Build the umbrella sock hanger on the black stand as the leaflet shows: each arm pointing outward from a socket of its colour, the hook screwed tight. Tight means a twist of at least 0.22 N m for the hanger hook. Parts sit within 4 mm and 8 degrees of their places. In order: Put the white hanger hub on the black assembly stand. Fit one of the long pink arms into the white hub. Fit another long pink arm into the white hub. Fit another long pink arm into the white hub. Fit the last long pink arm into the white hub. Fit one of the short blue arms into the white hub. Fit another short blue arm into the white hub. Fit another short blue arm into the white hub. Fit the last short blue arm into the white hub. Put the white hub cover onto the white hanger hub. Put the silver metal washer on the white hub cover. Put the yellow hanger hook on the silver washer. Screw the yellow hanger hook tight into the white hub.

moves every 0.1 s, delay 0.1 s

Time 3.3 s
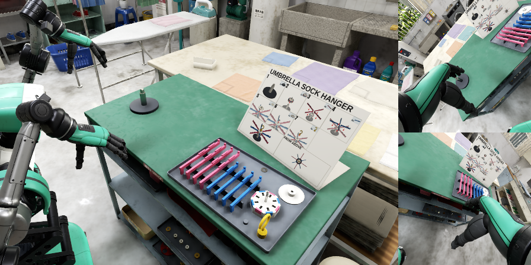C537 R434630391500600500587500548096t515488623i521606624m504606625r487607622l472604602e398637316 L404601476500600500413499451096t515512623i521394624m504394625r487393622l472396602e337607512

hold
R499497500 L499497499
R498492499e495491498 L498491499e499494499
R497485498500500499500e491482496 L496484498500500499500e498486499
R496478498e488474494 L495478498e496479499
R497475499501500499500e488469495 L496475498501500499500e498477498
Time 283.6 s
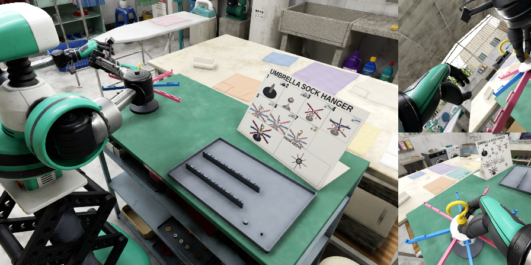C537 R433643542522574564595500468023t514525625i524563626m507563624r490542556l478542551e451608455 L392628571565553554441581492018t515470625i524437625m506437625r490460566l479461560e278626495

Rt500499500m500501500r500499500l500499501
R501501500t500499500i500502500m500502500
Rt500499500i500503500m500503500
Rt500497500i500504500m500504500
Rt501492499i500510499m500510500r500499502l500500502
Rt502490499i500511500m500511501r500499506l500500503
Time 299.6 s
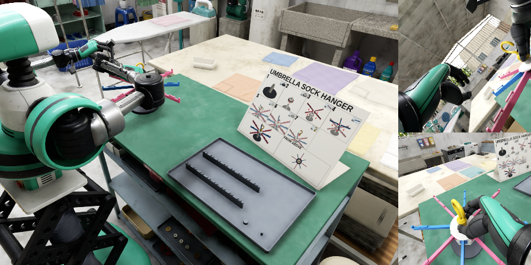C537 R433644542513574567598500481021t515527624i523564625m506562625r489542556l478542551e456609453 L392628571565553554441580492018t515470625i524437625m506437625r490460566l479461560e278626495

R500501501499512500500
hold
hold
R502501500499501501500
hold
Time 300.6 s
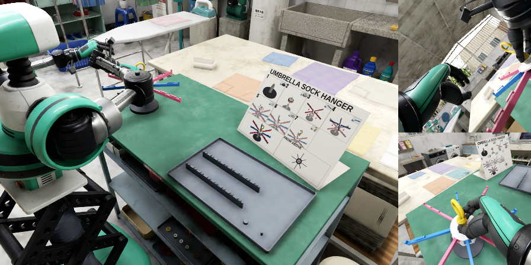C537 R433644542522574564595500468022t514526624i524564625m506563625r489542556l478542551e451609455 L392628571565553554441580492018t515470625i524437625m506437625r490460566l479461560e278626495

Rt500499500i500502500m500502500
Rt500498500i500503500m500503500
Rt500494500i500507500m500508500r500499502l500499501
Rt501490500i500510500m500512500r500498506l501497503
Rt501490499r500499505l500499504
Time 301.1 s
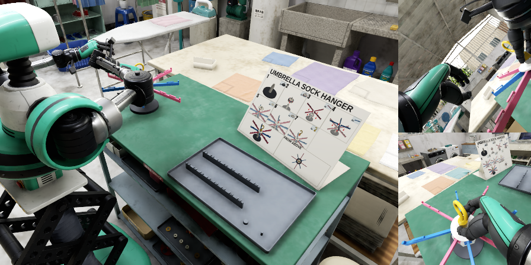C537 R433644542522574563595500467037t514520624i524572625m506571625r490541558l478541552e451609455 L392628571565553554441580492018t515470625i524437625m506437625r490460566l479461560e278626495

Rt501496500r500499503l501499503
Rt500501500r500500502l501499505
hold
Rr500500502l501500504
Rr500500502l500500502
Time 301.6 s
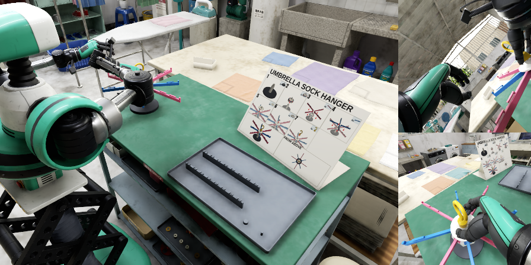C537 R433644542522574563595500468045t515517624i524576625m506577625r490541563l479539559e451609455 L392628571565553554441580492018t515470625i524437625m506437625r490460566l479461560e278626495

R500500500500498500500r500500502
R501500499500493500500r500500502
R503500499500486500500r500500502
R505499499500476500500
R505499499500468500500e543495473
R505500499501462500500e548494465
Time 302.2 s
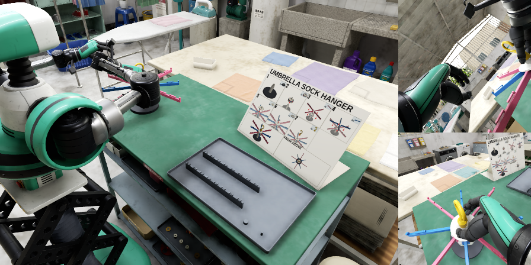C537 R433644542506574566600500492045t515517624i524576625m506577625r490540566l478539559e464609448 L392628571565553554441581492018t515470625i524437625m506437625r490460566l479461560e278626495

R505500500501459500500e546496461
R505500501500458500500e541500460
R504499502500457500500e533500462
R503499503500457501500e526499466
R503499503500459501500
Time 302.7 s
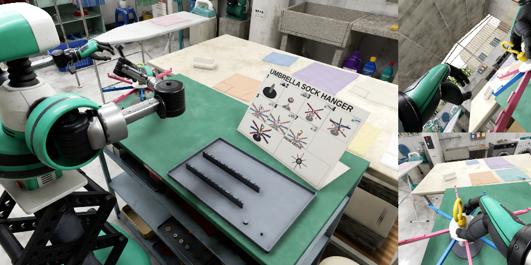C537 R434645542461575554581500559045t515517624i524576625m506577625r490540566l478539559e482607431 L392628571565553554441580492018t515470625i524437625m506437625r490460566l479461560e278626495

R503498503501464501500
R503497503501468501500
R503498504501470501500
R502498505501471500500
R501499504501471500500
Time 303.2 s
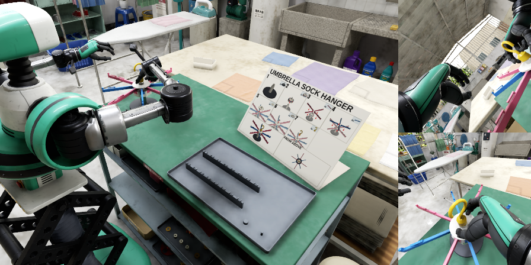C537 R434645543437575522534501594045t515517624i524576625m506577625r490540566l478539559e483609429 L392628571565553554441580492018t515470625i524437625m506437625r490460566l479461560e278626495

R500499504501470500500
R500499504500467500500
R499499504501468500500
R498499503501475501500
R498501501501485500500
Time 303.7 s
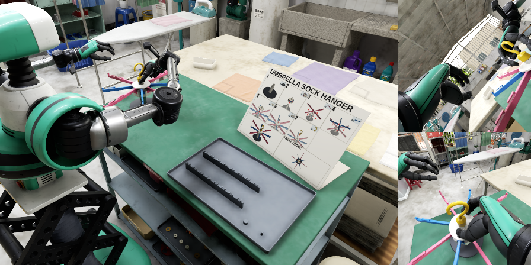C537 R434644543434574487481500598045t515517624i524576625m506577625r490540566l478539559e469616444 L392628571565553554441580492018t515470625i524437625m506437625r490460566l479461560e278626495

hold
R501500499500498499500
hold
R500499500500500500500
hold
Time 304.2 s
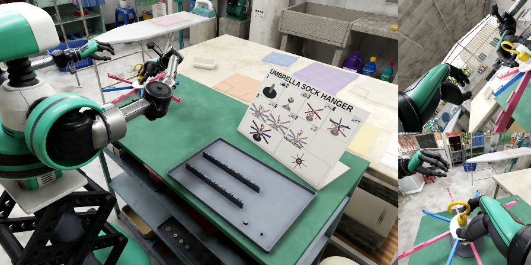C537 R433645543436574481472500596045t515517624i524576625m506577625r490540566l478539559e466615446 L392628571565553554441580492018t515470625i524437625m506437625r490460566l479461560e278626495

hold
Rt500502500i500498500m500498500
Rt500505500i500496500m500496500
Ri500496500m500496500
Rt500504500i500496500m501496500
Rt500504500i500496500m501496500
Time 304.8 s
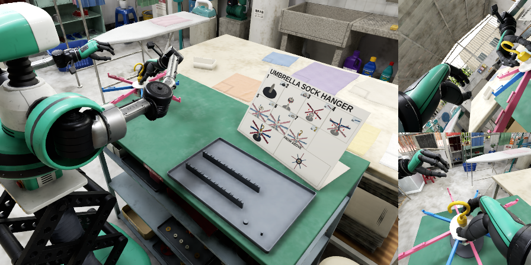C537 R433644543436574481472500596037t515521624i524572625m506573625r490540566l478539559e466615446 L392628571565553554441580492018t515470625i524437625m506437625r490460566l479461560e278626495

Ri500496500m500496500
Rt500504500i500496500m500496500
Rt500504500i500496500m500495500
Rt500504500i500496500
Rt500504500i500496500m500495500
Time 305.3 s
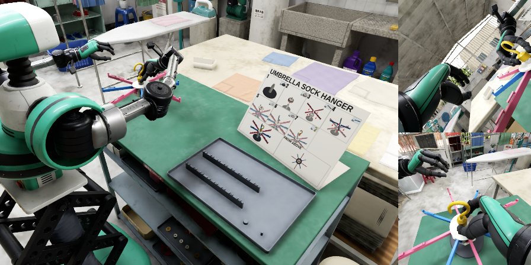C537 R433644543436574481472500596026t515526624i524566625m507567625r490540566l478539559e466615446 L392628571565553554441580492018t515470625i524437625m506437625r490460566l479461560e278626495

R500500500t500499500i500498500m500495500
Rt500501500i500499500m499500500
Rt500509498i499497499m500498499r500500499
R500500499500504500500t501518495i499493498m500495497r500500497l501500497
R501500499500509500500
R501500498500515500500i499492498m499493498r500500497
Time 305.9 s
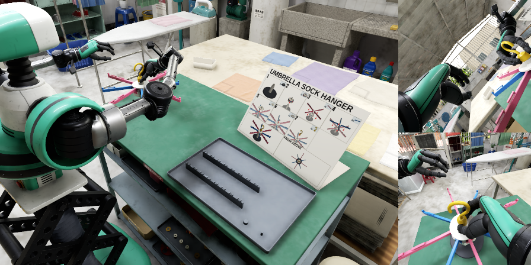C537 R433644543435574485478500597022t515528624i524565625m507564625r490540563l479539557e469616444 L392628571565553554441580492018t515470625i524437625m506437625r490460566l479461560e278626495

R501500497500521500500m499493497r500500497l501501497
R501500496500526500500
R501500496500529500500t502516496i499491498m500492497r500500497e527484471
R500500497500530500500t503518495i499490497m500492497r500501497l500500498e521473477
R500501496499530501500t503519494m500491497l500500498e514474484
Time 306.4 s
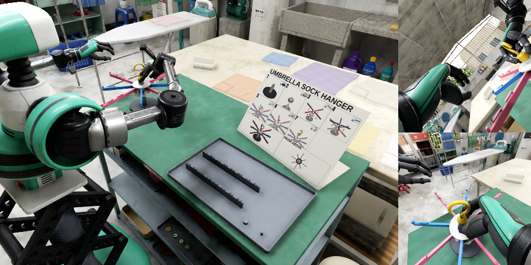C537 R434644543435575511517500599021t515528624i524564625m506564625r490540560l479540554e483611430 L392628571565553554441580492018t515470625i524437625m506437625r490460566l479461560e278626495

R499501496499530501500t503521494r500501497e508485489
R499501497499530501500i498490497l500501498
R499500498500530500500r500501498
R499500498500530500500
R499501499500531500500
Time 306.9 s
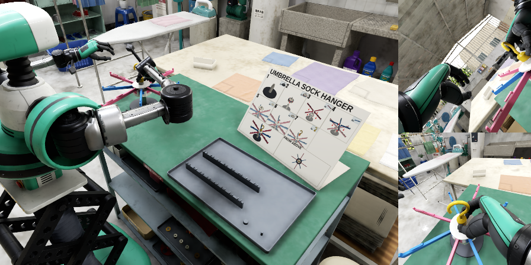C537 R434644542448574542563500578021t515528624i524564625m507564625r490542556l478541551e484608428 L392628571565553554441580492018t515470625i524437625m506437625r490460566l479461560e278626495

R499501499500531500500e486502520
R499500499499531500500
R498500500499531500500
R498501500499531500500
R498501500500531500500e470499530
